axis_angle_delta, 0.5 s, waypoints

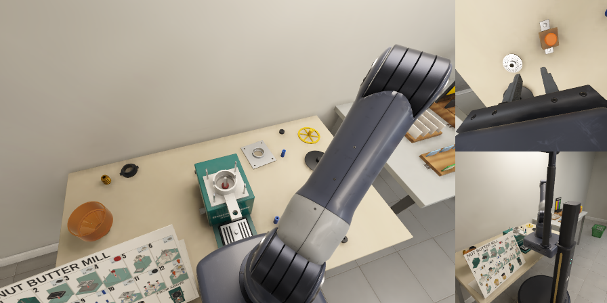R 312 -349 114, -1 1 -100, -2 100 1, 39. Base. Head -17 53. Camera 12 130 850, 58 -18 -80, -30 -96 0

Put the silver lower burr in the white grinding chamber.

position: -1.0 -5.6 -5.7; rotation: -0.67 -0.61 -0.43 1.0
base: 0.0 0.0 0.0
